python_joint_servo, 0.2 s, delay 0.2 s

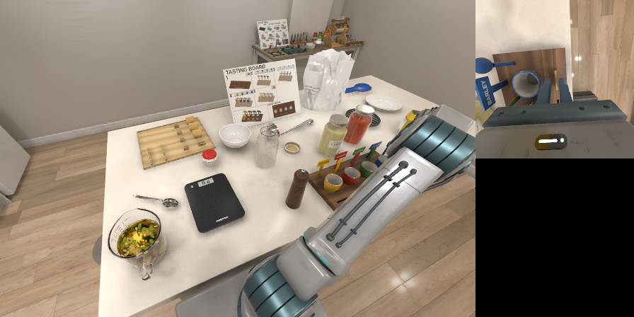R joints 82 48 15 66 -18 56 26, 230 -664 80, 0 -21 -98, -100 1 0, 16. Torso joints 537. Base. Head -24 44. Camera -2 116 642, 66 -29 -69, -41 -91 0
arm.servo_j([1.439, 0.842, 0.261, 1.160, -0.311, 0.976, 0.453])
arm.gripper.move(0.016)
torso.move(0.537)
base.move(0.000, 0.000, 0.000)
head.move(-0.418, 0.767)

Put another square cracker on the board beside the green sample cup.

arm.servo_j([1.381, 0.726, 0.290, 1.211, -0.294, 1.041, 0.430])
arm.gripper.move(0.062)
